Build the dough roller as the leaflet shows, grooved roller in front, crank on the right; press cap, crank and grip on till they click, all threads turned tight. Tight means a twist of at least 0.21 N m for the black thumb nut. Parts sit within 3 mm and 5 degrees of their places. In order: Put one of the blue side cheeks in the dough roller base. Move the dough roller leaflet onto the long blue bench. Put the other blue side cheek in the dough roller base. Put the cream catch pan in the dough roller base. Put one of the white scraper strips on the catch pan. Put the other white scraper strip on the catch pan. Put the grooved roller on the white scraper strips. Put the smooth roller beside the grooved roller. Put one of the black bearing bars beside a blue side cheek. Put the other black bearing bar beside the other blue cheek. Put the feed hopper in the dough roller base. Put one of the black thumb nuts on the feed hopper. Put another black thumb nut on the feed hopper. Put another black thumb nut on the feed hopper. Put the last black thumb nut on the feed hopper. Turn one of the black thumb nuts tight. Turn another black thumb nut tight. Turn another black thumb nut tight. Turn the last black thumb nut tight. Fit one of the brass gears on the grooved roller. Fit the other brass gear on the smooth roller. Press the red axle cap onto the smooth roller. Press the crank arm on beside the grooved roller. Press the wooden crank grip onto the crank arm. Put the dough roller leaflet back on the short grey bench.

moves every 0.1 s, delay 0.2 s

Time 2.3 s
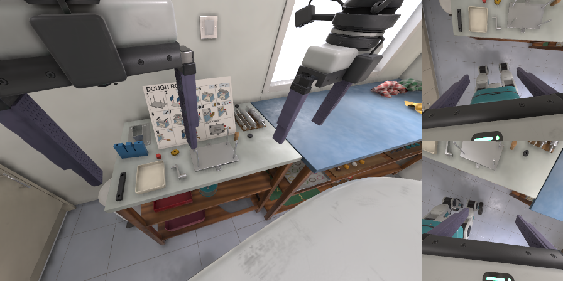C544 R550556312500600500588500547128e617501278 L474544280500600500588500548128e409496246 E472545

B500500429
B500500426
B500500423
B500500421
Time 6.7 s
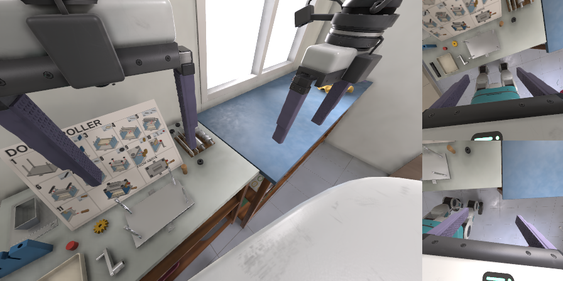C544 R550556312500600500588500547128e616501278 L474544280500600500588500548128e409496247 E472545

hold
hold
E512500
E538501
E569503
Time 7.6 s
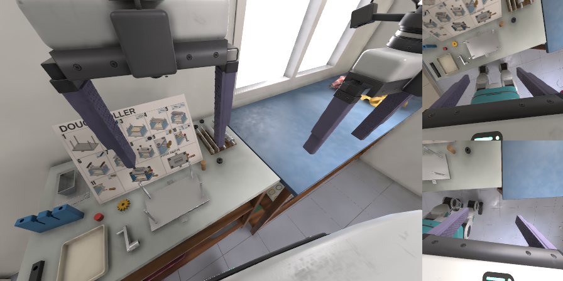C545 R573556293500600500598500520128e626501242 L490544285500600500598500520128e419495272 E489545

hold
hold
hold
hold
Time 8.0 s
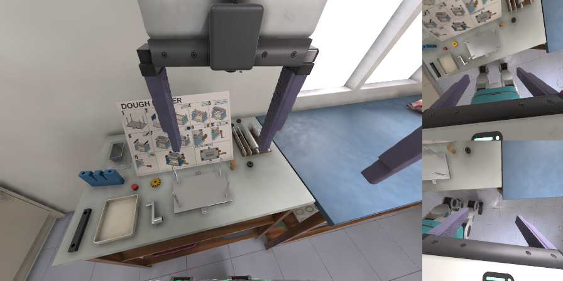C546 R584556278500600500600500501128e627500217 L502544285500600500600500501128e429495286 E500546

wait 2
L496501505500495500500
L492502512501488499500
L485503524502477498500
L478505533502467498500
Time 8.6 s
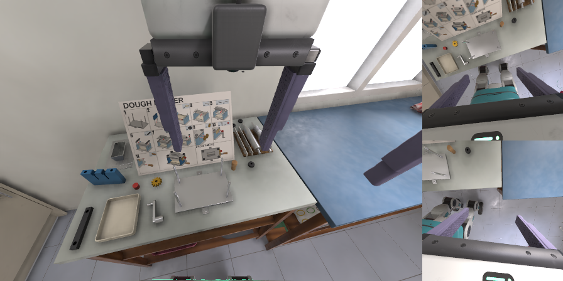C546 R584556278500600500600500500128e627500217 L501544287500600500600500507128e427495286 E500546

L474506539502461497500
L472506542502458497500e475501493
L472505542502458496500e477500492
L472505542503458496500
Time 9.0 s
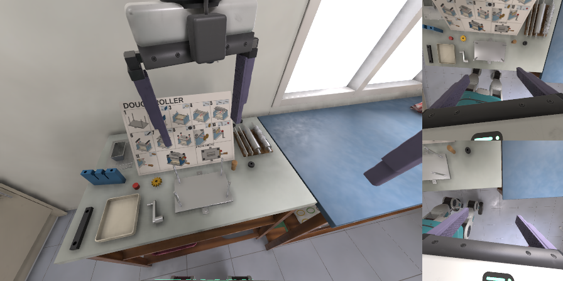C546 R584556278500600500600500500128e627501217 L491546302503600504583495556128e416497284 E500546

L472506542502458495500
L472506542501458494500
L472506542501458494500
L472506542501459494500
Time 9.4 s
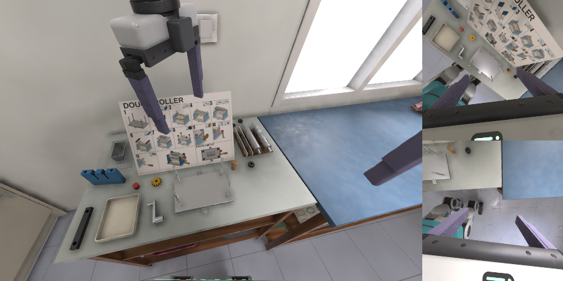C546 R584556278500600500600500500128e627501217 L478549321506599509531489595128e407499282 E500546

L473506542501459493500e493502498
L472506541501458493500
L472505542500458492500
L472506542500459491500
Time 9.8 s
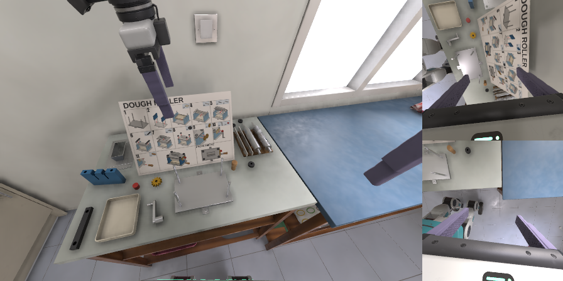C546 R584556278500600500600500500128e627500217 L465551339508599514466489593128e404501281 E500546

L472507542500459491500
L473506542499460491500
L475505539499462491500
L477504536499465492500
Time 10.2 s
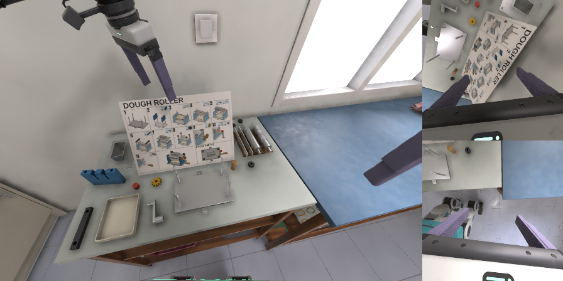C546 R584556278500600500600500500128e627501217 L452554358511597519416499554128e406505284 E500546

L483504526500474494500
L490502516500485496500
L496500507501493498500
hold
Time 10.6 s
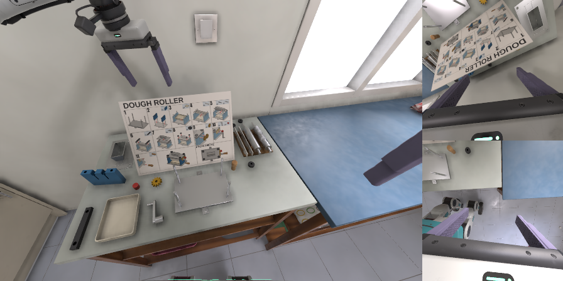C546 R584556278500600500600500500128e627500217 L443556372513597523401510510128e410508287 E500546

hold
L500500500
hold
L497500496499499500500
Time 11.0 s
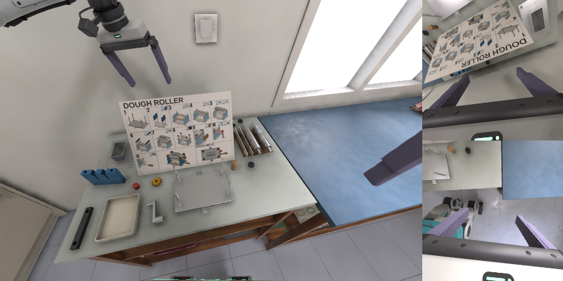C546 R584556278500600500600500500128e627500217 L442556373513596524401511507128e410508287 E500546

L493501491498495499460
L484506481496487498460
L475513470494479497460e466497480
L468519463493473496460e460498474
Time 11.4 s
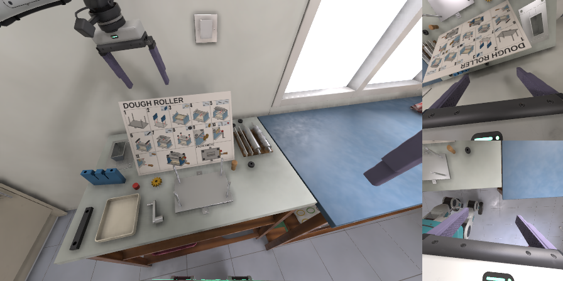C546 R584556278500600500600500500128e627500217 L439557368512597522401513496120e404507285 E500546

L465521459492470496460
L464521457492469497460
L463520457492468498462
L463521457492467498500
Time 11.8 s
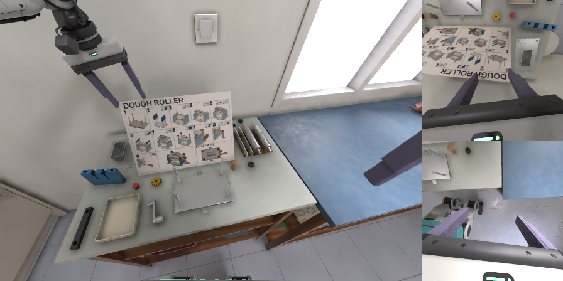C546 R584556278500600500600500500128e627501217 L424566350508598517413516452058e386508272 E500546

L464522458492467498500
L466527459493468499500
L467533462493468500500
L471538467493467501500
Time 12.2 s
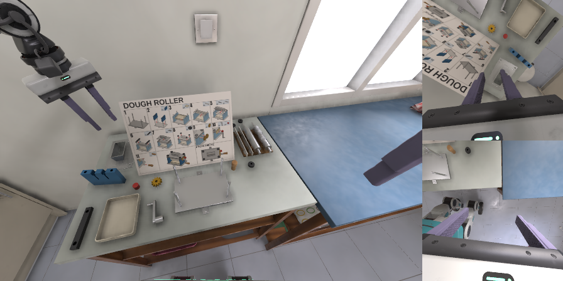C546 R584556278500600500600500500128e627501217 L408577331505599510448511415042e373513257 E500546

L475543471494468501500
L481544477495472501500
L486541483496477501500e493519492
L491530490497486501500e496516497
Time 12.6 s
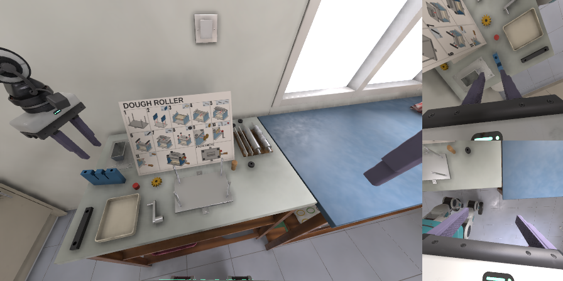C546 R584556278500600500600500500128e627501217 L397595318501600502493502400042e366522248 E500546

L496518495499494501500
L499508499500498501500
L500502500
L500500500500500500500
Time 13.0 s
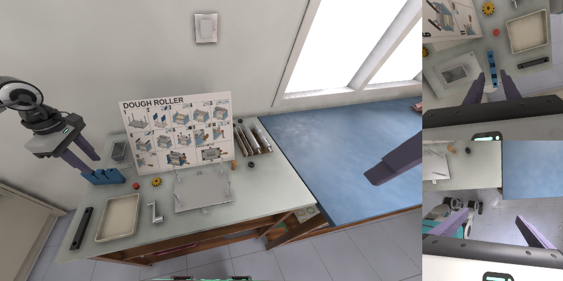C546 R584556278500600500600500500128e627500217 L394604315500600500507500400042e365527247 E500546

hold
hold
L501504500
L501510500
L501519500
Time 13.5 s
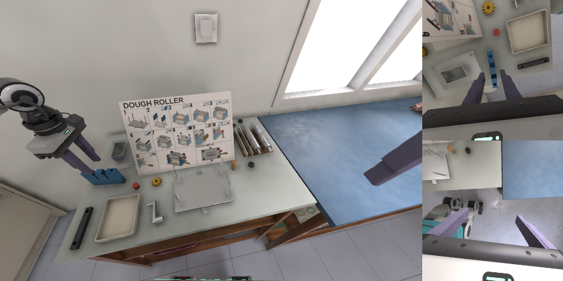C546 R584556278500600500600500500128e627500217 L395605315500600500507500400042e365527247 E500546

L501525499500499499500
L500526499
L500523500
L500515500
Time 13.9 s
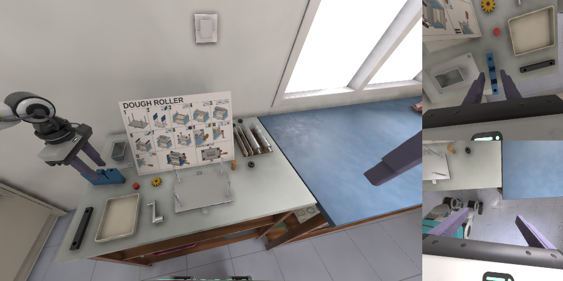C546 R584556278500600500600500500128e627500217 L395615315501600500508500400042e365529248 E500546

L500508500
L500503500
hold
hold
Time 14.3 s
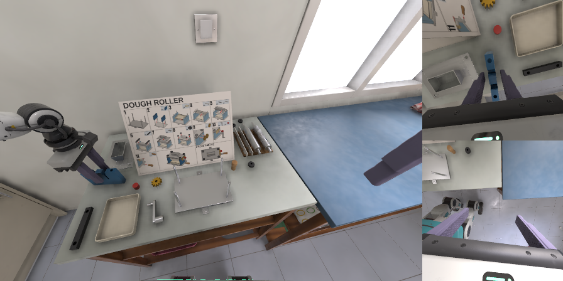C546 R584556278500600500600500500128e627500217 L395620315501600500508500400042e366530249 E500546

L500500500500500500460
L500500500500500500460
L500500500500500500460
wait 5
L500500500500500500479
hold
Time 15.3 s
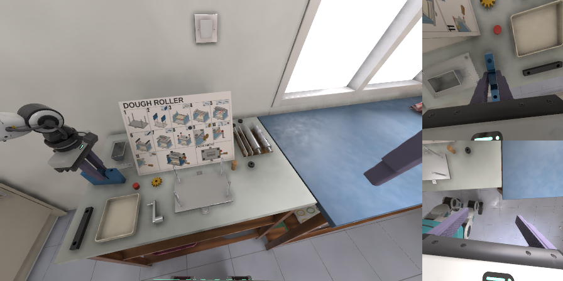C546 R584556278500600500600500500128e627500217 L395620315501600500508500400018e366530249 E500546

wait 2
L502496500500501500500
L506490499500503500500
L516480498500508500500
L527473496500515500500
L539469494500522500500
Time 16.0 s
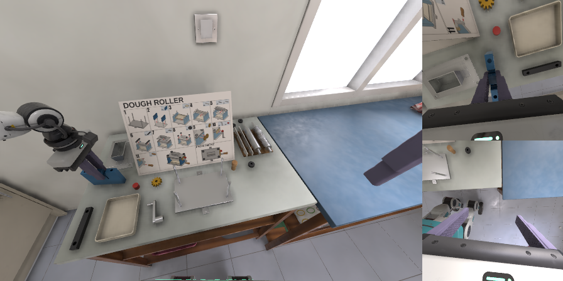C546 R584556278500600500600500500128e627500217 L397617315501600500504500400018e366529249 E500546

L546470493500526500500e509485515
L549473492500529500500e512483519
L550475491500529500500e514484521
L550476492500529500500e516483522
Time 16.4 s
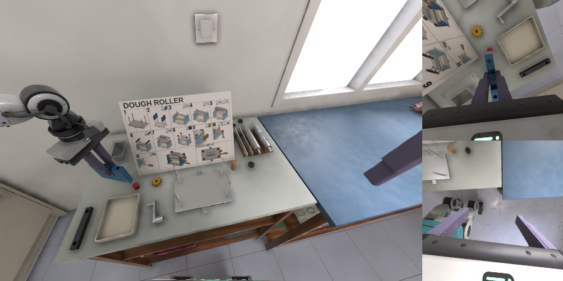C546 R584556278500600500600500500128e627500217 L415605312500600500469500405018e369523255 E500546

L550476492500529499500e521481524
L550476491500529499500
L550476492500529499500
L551478491500529500500
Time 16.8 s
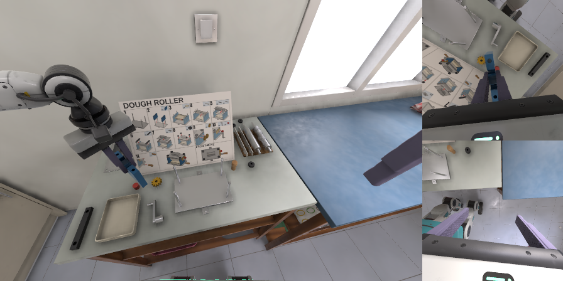C546 R584556278500600500600500500128e627500217 L437594308500600500430500428018e378515266 E500546

L550480492500528500500
L545486493500524499500
L536493494500519499500
L523499496500512499500
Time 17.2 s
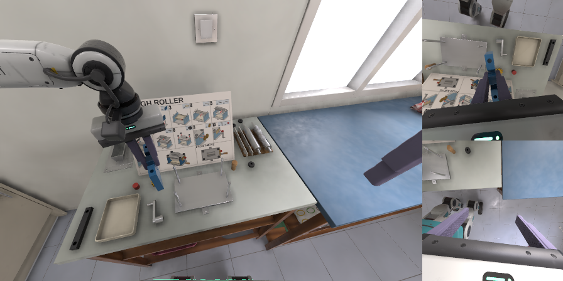C546 R584556278500600500600500500128e627500217 L459585305499600500406499465018e392509278 E500546

L511502498500505500500
L503502500500501500500
hold
L500499500
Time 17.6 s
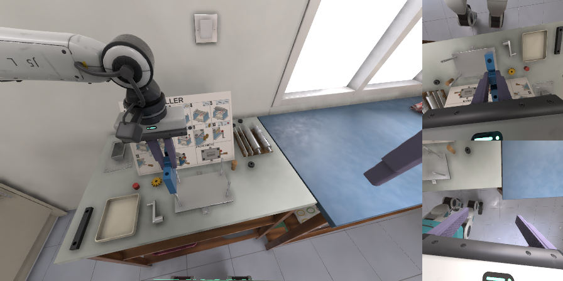C546 R584556278500600500600500500128e627500217 L468585303499600500402499480018e397509281 E500546

hold
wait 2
L499500499
L499502498e498498498
L499504498500499499500e498499498
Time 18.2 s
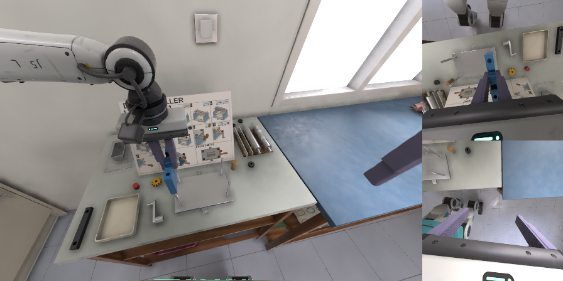C546 R584556278500600500600500500128e627500217 L468586303500600500402500480018e397509281 E500546

L499505499
L499506500
L500505500
L500503500
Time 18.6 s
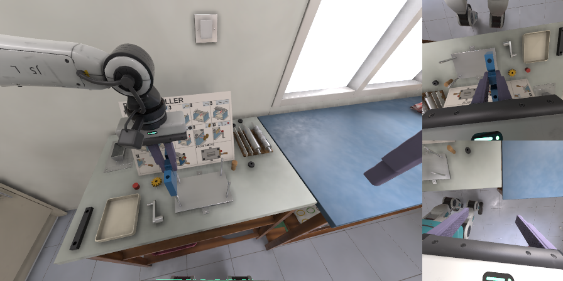C546 R584556278500600500600500500128e627500217 L468589303501600500402501479018e396510281 E500546

hold
hold
hold
L500505500
L500513500
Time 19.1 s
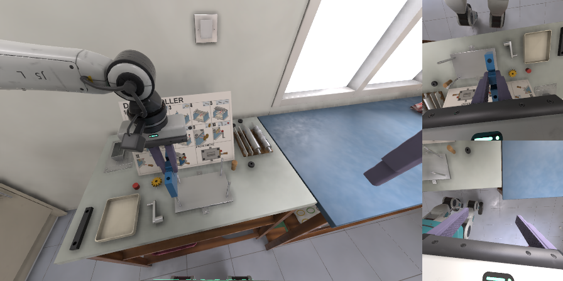C546 R584556278500600500600500500128e627500217 L468590303501600500402501479018e396510281 E500546

L500525500
L501538499
L501555499
L500561499
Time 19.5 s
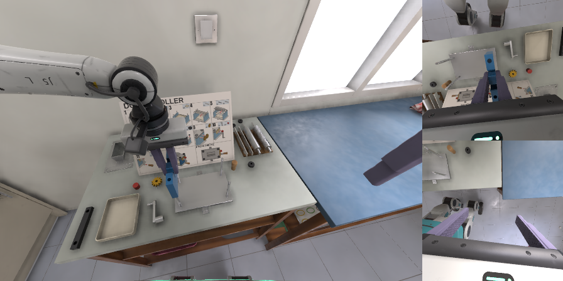C545 R584556278500600500600500500128e627501218 L468594304500600501402500479018e397513284 E500546

L500500503500500500500
hold
hold
hold
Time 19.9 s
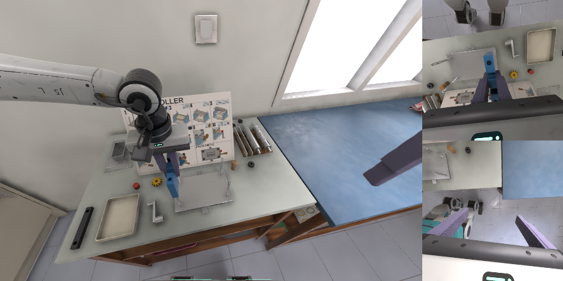C546 R584556278500600500600500500128e627501217 L468596303499600500402500479018e398513283 E500546

hold
L499499502
R500501500
L499498501
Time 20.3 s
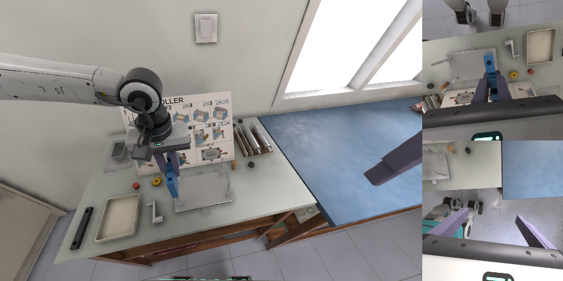C546 R584556278500600500600500500128e627500217 L468596303500600500402500479018e397513283 E500546

L498498501501500500500
L498499501
L499500501
L499502501501500500500
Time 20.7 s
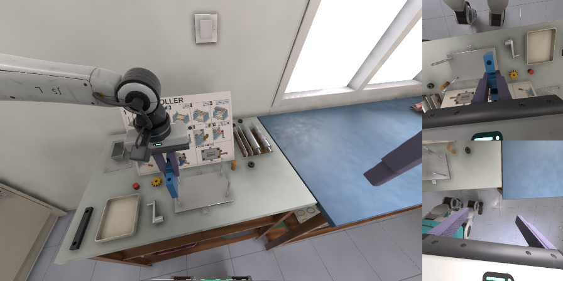C546 R584556278500600500600500500128e627501217 L468596303500600501402500479018e397514283 E500546

L499503501
L499504501
L499505501
hold
hold
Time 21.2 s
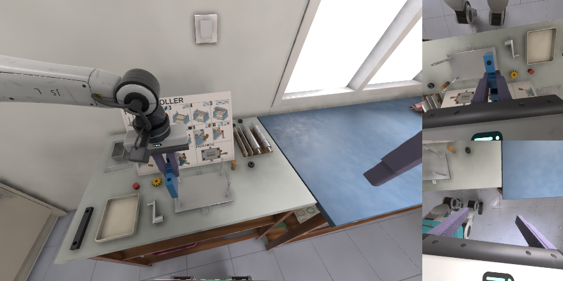C546 R584556278500600500600500500128e627501217 L468596303500600501402501479018e396514283 E500546

L499504501
L499503501
L499500501
L499498502
L500497502
hold
L500498503
L500500503
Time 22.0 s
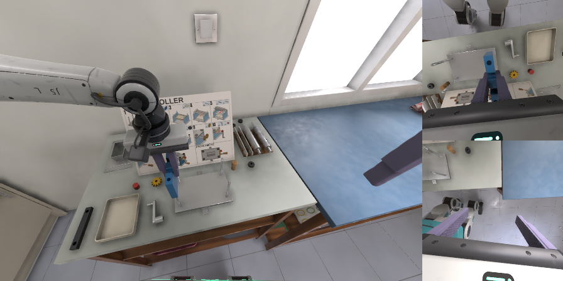C546 R584556278500600500600500500128e627501217 L468596303500600501402500479018e397514283 E500546

L500502503
L500503502
hold
L500504503
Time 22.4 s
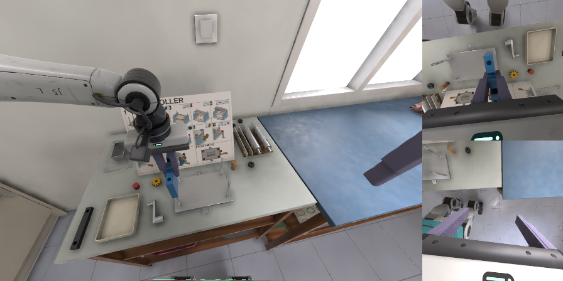C545 R584556278500600500600500500128e627501217 L468596303500600501402500479018e397514283 E500546

hold
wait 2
L499503502
L499501502
L499499502
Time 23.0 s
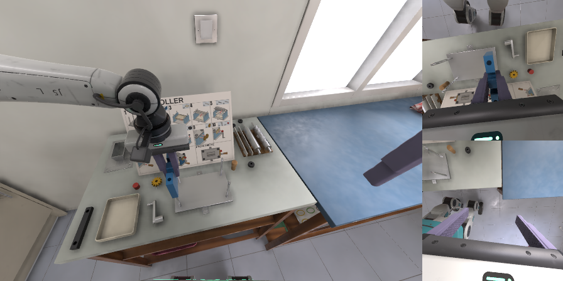C545 R584556278500600500600500500128e627501217 L468596303500600502402500479018e397514283 E500546

L500497502
L500496502
L500496501
hold
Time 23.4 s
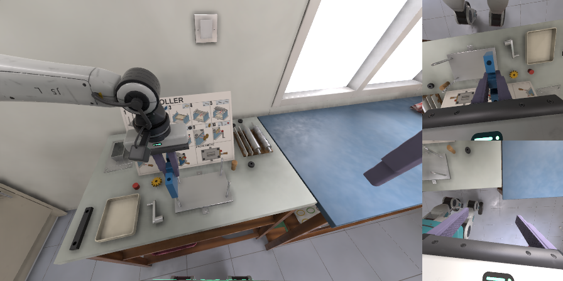C546 R584556278500600500600500500128e627501217 L468596303500600500402500479018e397514283 E500546

L499497501
hold
hold
L500499502
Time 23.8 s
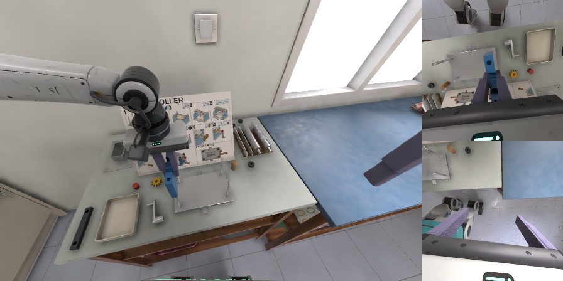C546 R584556278500600500600500500128e627501217 L468595303500600501402501479018e396513282 E500546

L500500502
L500502502
L500503502
L500502503
L499502503
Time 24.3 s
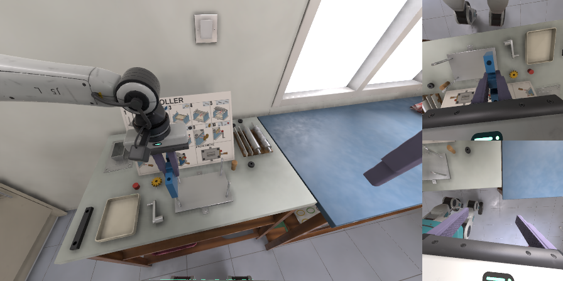C546 R584556278500600500600500500128e627501217 L468596303500600501402500479018e397514283 E500546

L499502504
L499502505
hold
L499503505
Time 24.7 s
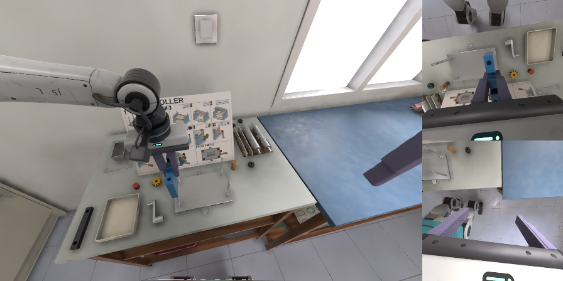C545 R584556278500600500600500500128e627501217 L468596303500600501402500479018e397514283 E500546

hold
L499504504
hold
hold
L499504504
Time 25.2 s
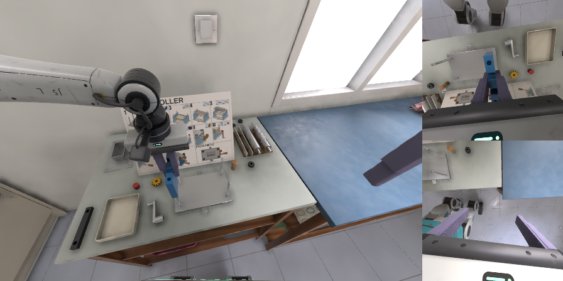C545 R584556278500600500600500500128e627501217 L468596303500600501402500479018e397514283 E500546

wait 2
L499503504
L499502503
L499500503
L499498502
L500498501
hold
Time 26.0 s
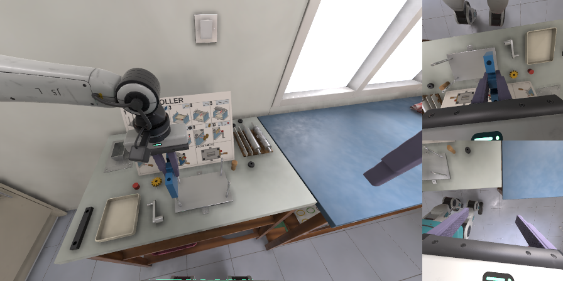C546 R584556278500600500600500500128e627501217 L468596303500600501402501479018e396514283 E500546

L500499500
L500500500
L500500499
L500501499
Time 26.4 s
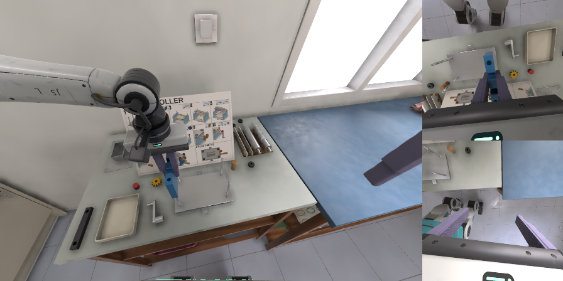C546 R584556278500600500600500500128e627501217 L468596303500600502402501479018e396514283 E500546

hold
L500502499
L500503499
hold
L500502500
L500499501
hold
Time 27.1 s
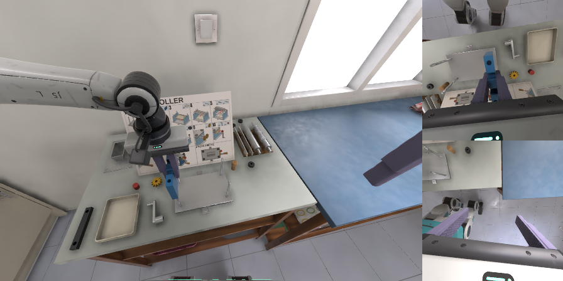C546 R584556278500600500600500500128e627501217 L468597303500600501402501479018e396514283 E500546

hold
hold
L500501500
R500500500 L500503500
L500508499
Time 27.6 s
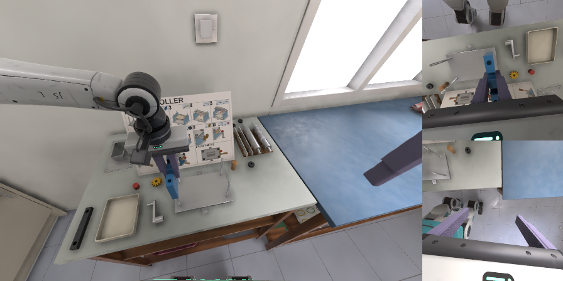C546 R584556278500600500600500500128e627501217 L468598303500600501402500479018e397515283 E500546

L500513499499500501500
L500519499
L500522500e503508505
L500524499e504509505
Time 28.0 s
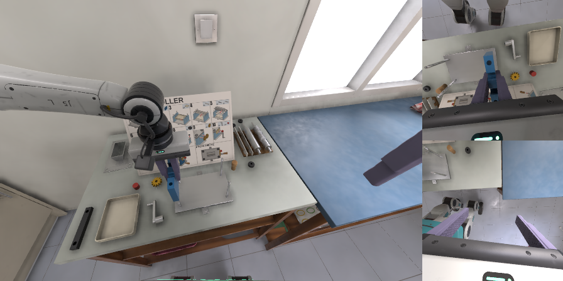C546 R584556278500600500600500500128e627501217 L468604303499600501402500479018e398518285 E500546

L500525499e503512505
L500524500e501512504
L500521500e503510504
L500517500e502508503
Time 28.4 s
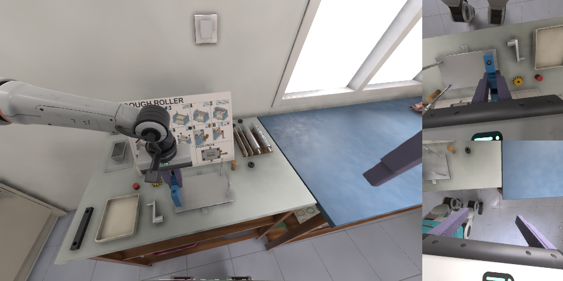C546 R584556278500600500600500500128e627501217 L468616303500600501402500479018e399523287 E500546

L501512500e503506503
L501507500e503502502
L500503500
hold
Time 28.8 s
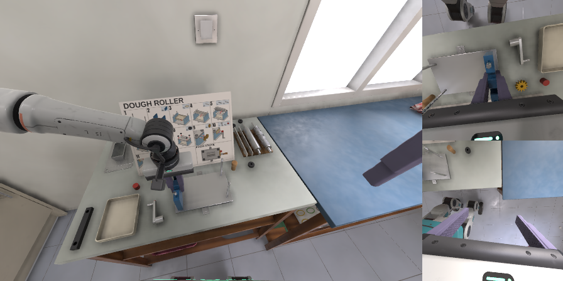C546 R584556278500600500600500500128e627501217 L468622303499600500402499479018e401526288 E500546

hold
L500503500500500500516
hold
hold
hold
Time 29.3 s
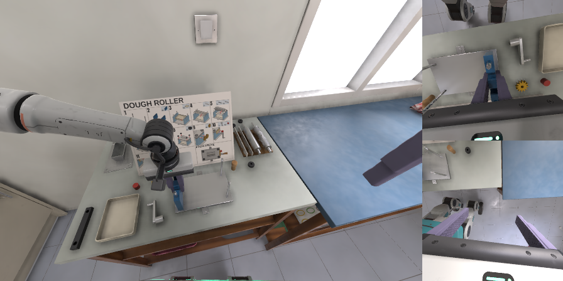C546 R584556278500600500600500500128e627501217 L468622303500600501402500479018e400526288 E500546

hold
hold
L500498500
L500492500
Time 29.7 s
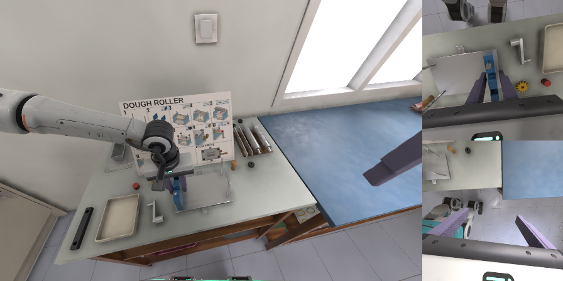C546 R584556278500600500600500500128e627501217 L468623303500600500402500479034e401526288 E500546

L500484500
L500475500
L500469500
L500473499
